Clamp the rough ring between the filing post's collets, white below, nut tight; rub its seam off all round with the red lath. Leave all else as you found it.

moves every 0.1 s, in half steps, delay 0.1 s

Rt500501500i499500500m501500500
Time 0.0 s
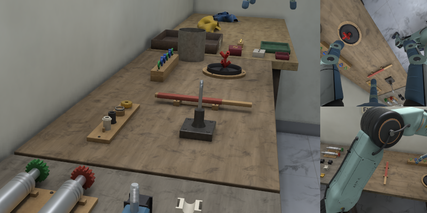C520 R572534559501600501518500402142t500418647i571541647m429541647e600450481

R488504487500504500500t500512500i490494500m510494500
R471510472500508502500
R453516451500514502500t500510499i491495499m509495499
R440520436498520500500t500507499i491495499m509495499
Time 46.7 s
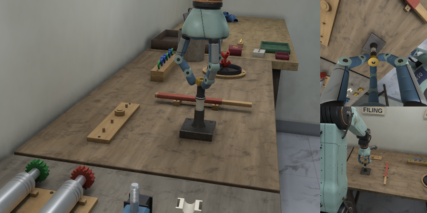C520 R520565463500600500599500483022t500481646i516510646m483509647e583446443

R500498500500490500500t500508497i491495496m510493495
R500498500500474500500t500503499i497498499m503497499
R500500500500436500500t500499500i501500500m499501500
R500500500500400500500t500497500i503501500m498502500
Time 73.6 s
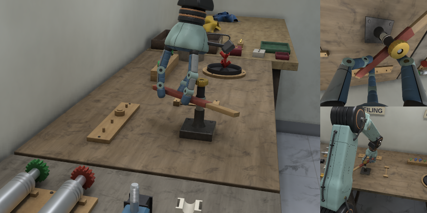C520 R508575472486597482442477422048t500490644i541531654m467512656e573455453

hold
R483500533500508500500
R470500555500518500500
R501502525500522500500
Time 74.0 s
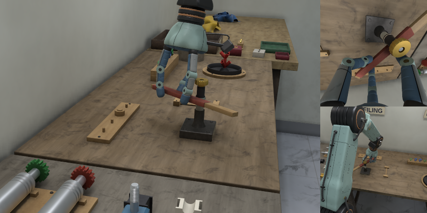C520 R506574476485597483438477425048t500489644i541530654m467512656e572457456

R542500474500522500500
R564498440500524500500
R559498443500524500500
R526500493500522498500
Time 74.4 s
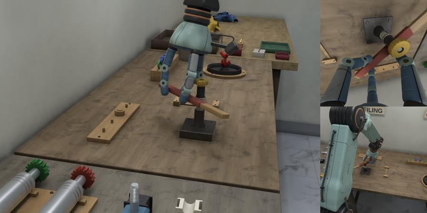C520 R513574470481597486425476438048t500489644i540530654m467511656e578450450

R496502550498522498500
R482502584498522498500i501484500m504490498
R490502580500522498500
R512500521500524500500
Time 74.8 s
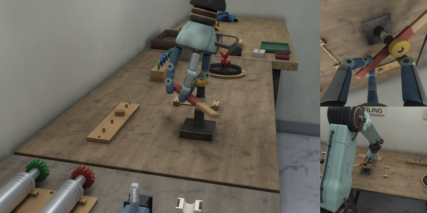C520 R511574480480597489415477452048t500489644i541530654m467511656e576453456

R531500457502524500500t500508496i501487500m503492499
R537500422502524500500i502488500
R532500427500524498500
R521500486498522498500
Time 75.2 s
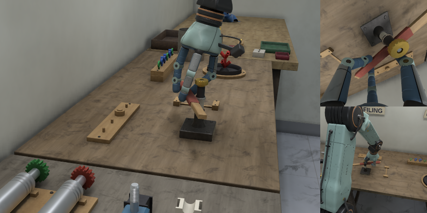C520 R516574472477597494408476470048t500489644i540530654m466511656e581448448

R515502548498522498500
R515502583498522500500i501485500m503490498
R518500579500524500500
R519500518500524498500m502491499
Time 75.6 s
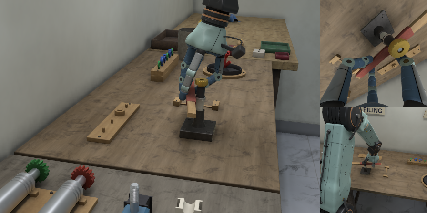C520 R518574480477597497404477485048t500490644i541531654m467512656e581449452

R515500450500524498500t500508496i501488500
R506500413500522500500m503492499
R503500419500522500500
R515502479500524498500
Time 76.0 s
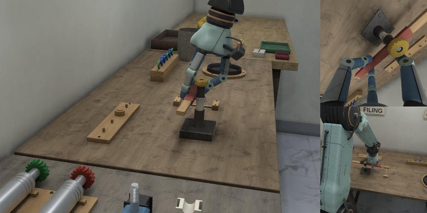C520 R520574473476597502403476506048t500489644i539530654m466512656e583446446

R532502541498524498500
R546500571498524498500
R547500567500522500500
R521500508500522500500
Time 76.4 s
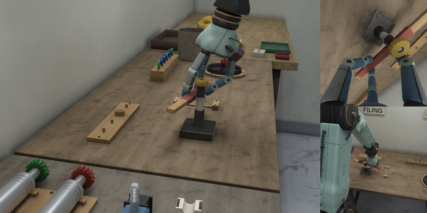C520 R526574482478597506406477524048t500490644i540530654m466512656e585445450

R495500448500524498500
R474500419500524498500
R473500425500524498500
R507502475500524500500
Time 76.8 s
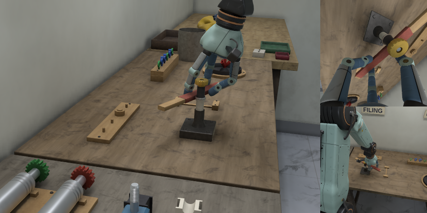C520 R523574473479597511412477541048t500490644i540530654m466512656e584445444

R545502528498524500500
R571500552498524498500
R568500545500522498500
R525500499500524500500
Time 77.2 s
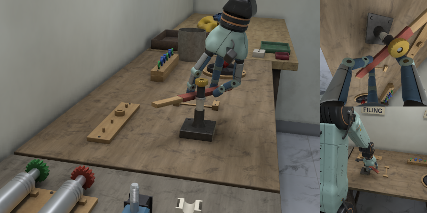C520 R532574478482597514421477557048t500490644i540530654m466512656e589443445

R477500454500524500500
R446500436500524498500
R449502442500524498500
R497502475500524498500
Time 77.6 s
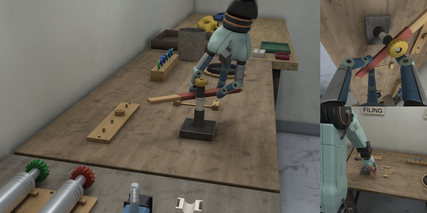C520 R527574471485597517434477571048t500490644i540530654m466512656e585445441

R553500509500522500500
R585500522500522500500
R582500517500524500500
R524500493498524500500
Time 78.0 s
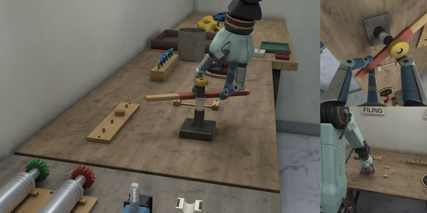C520 R537574472488597520448476582048t500490644i540531654m466512656e590442441

R460500467498524498500
R427500460500524498500
R432502465500524498500
R490500480500522500500
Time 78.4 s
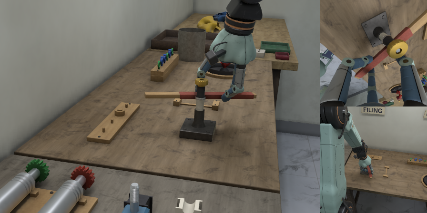C520 R531574468492597522463477590048t500490644i539530654m466512656e586444440

R545500491500520500500
R548500496500512500500
hold
R505500497
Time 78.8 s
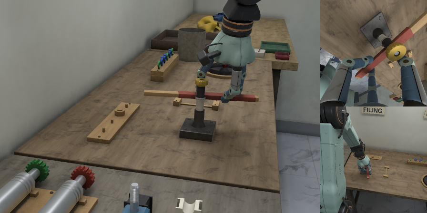C520 R534574467495597523477477595048t500490644i540531654m466513656e586444439

hold
R509500496500500500500
R539500492500508500500
R560500486500518500500
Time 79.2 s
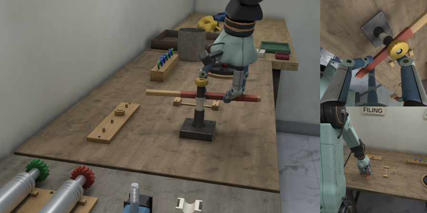C520 R534574466495597523478477595048t500490644i540531654m466512656e586444439

R516500483500522500500
R454500484500524498500
R416500491498524498500
R422502494498524500500
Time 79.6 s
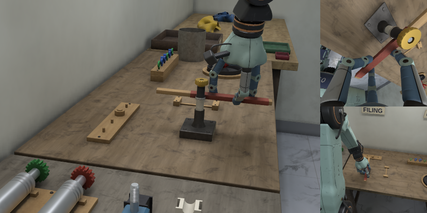C520 R537574464499597523494477597048t500489644i539530654m466512656e587444438

R481500486500522502500
R543498472500522502500
R576498459500522500500
R568498457500522500500
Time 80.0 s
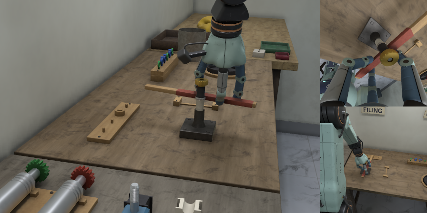C520 R535574461504597522515477596048t500490644i539532654m466512656e585444436

R510500480500524500500
R450502504500524498500
R420502522498524498500
R426500523498524500500
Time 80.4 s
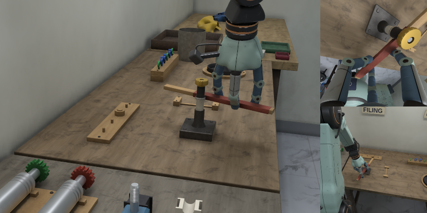C520 R534575458509597522533477592048t500490644i539531654m466512656e580447437

R477500493500522502500
R529498457502522502500
R553498433500522500500
R548498434500522500500
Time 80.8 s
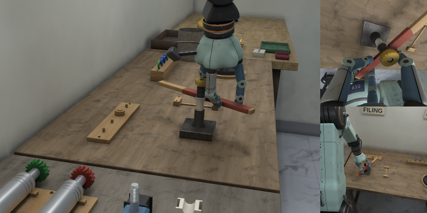C520 R533574456512597520549477584048t500491644i540532654m466513656e581447435

R503500476500524500500
R454500523498524500500
R432502551498524500500
R440500551500522500500
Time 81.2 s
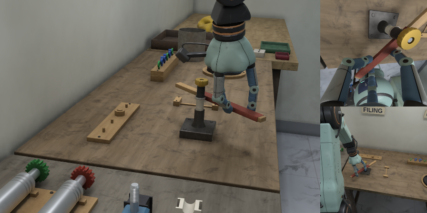C520 R533574452515597517563477574048t500489644i539530654m466512656e579448435

R477500501500522500500
R511498449500524500500
R525498417500524500500
R521498421500522500500
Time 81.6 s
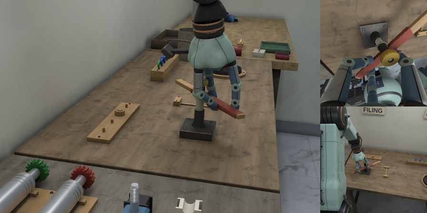C520 R529574452519597514577477559048t500490644i540531654m466513656e576450435

R493500476500522500500
R465500540500524500500
R456502573498528500500
R461500568498530502500
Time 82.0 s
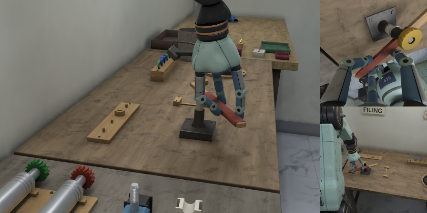C520 R527574451521597510587476544048t500490644i539530654m466512656e573453438

R479500512500524502500
R494498450502516502500
R501500415502510500500
R502500421500508500500
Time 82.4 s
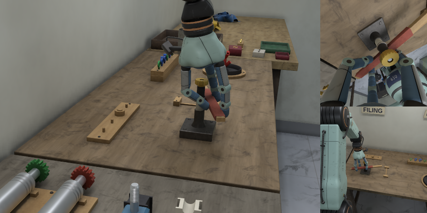C520 R524574452522597506593477529048t500490644i540531654m466512656e572454438

R487498483498520500500
R474498548498534500500
R477500581500540500500
R486502577500534500500
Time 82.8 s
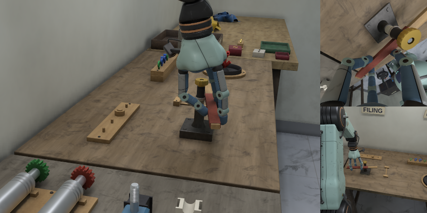C520 R522574449524597501597476509048t500489644i540530654m466512656e570456440

R492500519500510502500
R493500454500486502500
R499498418500474500500
R506500424500474500500
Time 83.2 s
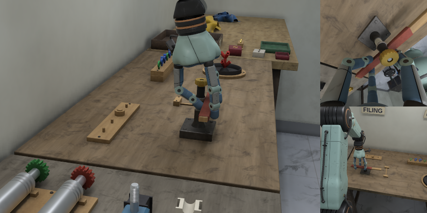C520 R521575451523597500597477503048t500490644i540530654m466513656e570456440

R499500484500492500500
R490500549500512500500
R491500584500524500500
R496498579500522502500
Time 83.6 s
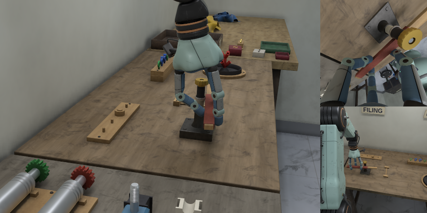C520 R521575449524597501597476504048t500489644i539530654m466512656e569456440

R496498518500502502500
R494500460500484500500
R493500454500484500500
R494500478
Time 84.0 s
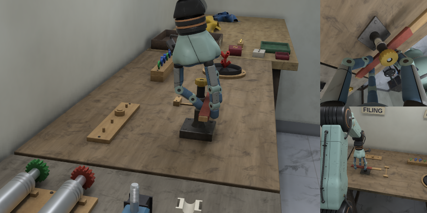C520 R521574451523597500597477502048t500490644i540530654m466513656e570456440

hold
hold
R514494501
R528482502
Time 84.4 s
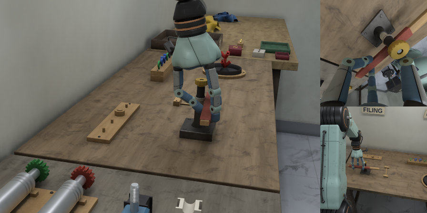C520 R521574449523597500597477504048t500490644i540530654m466512656e570455439

R524450501i501491500
R510420502500494500500i499494500
R500414510500476500500t500509495
R498426520500456502500
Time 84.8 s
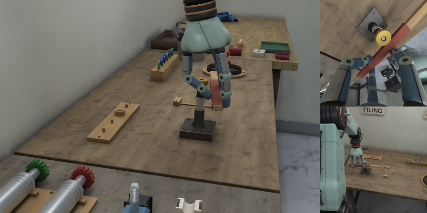C520 R525562449522597501597478509048t500488644i542525654m467513656e580448438

R493454533499428504500
R493480543499406504500m502490499
R492496547497398504500
R492498547497396504500
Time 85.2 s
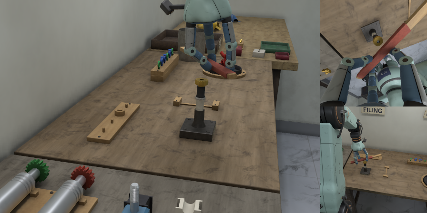C520 R524554456517598510582480553048t500489644i542525654m467513656e584445438

R492498547497394504500
R492500547495394503500
R492500549493396503500
R492498549496394501500
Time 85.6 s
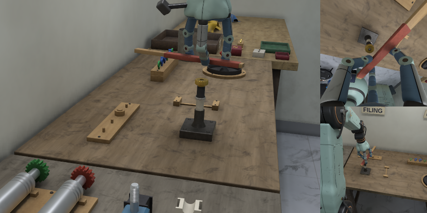C520 R522554466505599516522483596048t500488644i542525654m467513657e588443439

R492498549496394499500
R492498549496396499500
R491500551496396499500
R491500551496394497500
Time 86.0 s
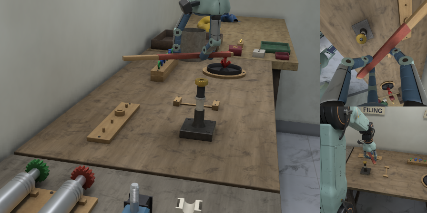C520 R520553477494599511448488585048t500488644i542525654m467513657e589442443

R490498549499394496500
R490498549499394496500
R490500549501396496500
R490500549501394496500
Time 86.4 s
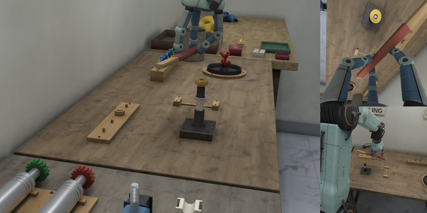C520 R518553487492600503403491523048t500488644i542525654m467513657e586445449

R490500549501394496500
R490504549503394496500
R492518549505394497500
R492532547505396497500
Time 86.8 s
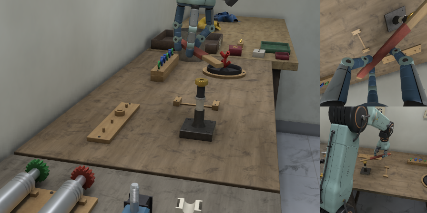C520 R516554499496600498420495440048t500488644i542525654m467513657e580451458

R490558549507396497500
R491582545506402499500
R493596535506422499500
R496594522504448501500
